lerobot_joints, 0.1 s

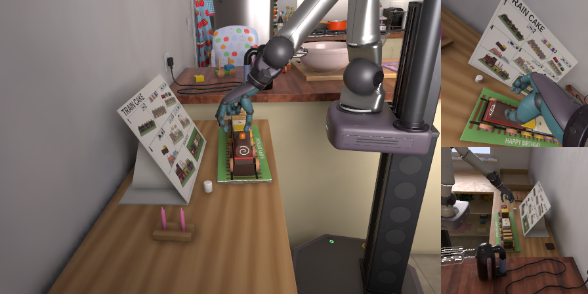R joints -48 12 -7 122 -54 26 82, 415 240 155, 1 -1 -100, 100 8 1, 44, tips 15 17 124, 24 76 126, 6 76 125, -10 40 66, -21 40 60. Torso joints 643. Base. Camera 203 1124 494, 26 -88 -40, -96 -27 -4
{"j1.pos": -48.4, "j2.pos": 11.5, "j3.pos": -6.9, "j4.pos": 121.7, "j5.pos": -53.8, "j6.pos": 25.8, "j7.pos": 82.1, "grip.pos": 46, "thumb_x.pos": 14.7, "thumb_y.pos": 17.2, "thumb_z.pos": 124.5, "index_x.pos": 24.1, "index_y.pos": 76.0, "index_z.pos": 125.6, "middle_x.pos": 6.4, "middle_y.pos": 76.5, "middle_z.pos": 125.4, "ring_x.pos": -9.5, "ring_y.pos": 40.0, "ring_z.pos": 65.6, "little_x.pos": -21.2, "little_y.pos": 39.5, "little_z.pos": 59.5, "t1.pos": 643.3, "forward.pos": 0.0, "left.pos": 0.0, "turn_left.pos": 0.0}

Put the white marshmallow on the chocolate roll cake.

{"j1.pos": -52.8, "j2.pos": 22.8, "j3.pos": -6.3, "j4.pos": 110.7, "j5.pos": -51.5, "j6.pos": 33.6, "j7.pos": 92.8, "grip.pos": 46, "thumb_x.pos": 14.9, "thumb_y.pos": 16.8, "thumb_z.pos": 124.9, "index_x.pos": 24.0, "index_y.pos": 76.2, "index_z.pos": 125.7, "middle_x.pos": 6.3, "middle_y.pos": 76.2, "middle_z.pos": 125.6, "ring_x.pos": -9.6, "ring_y.pos": 39.9, "ring_z.pos": 65.5, "little_x.pos": -21.0, "little_y.pos": 39.5, "little_z.pos": 59.7, "t1.pos": 643.2, "forward.pos": -0.1, "left.pos": 0.2, "turn_left.pos": 0.0}
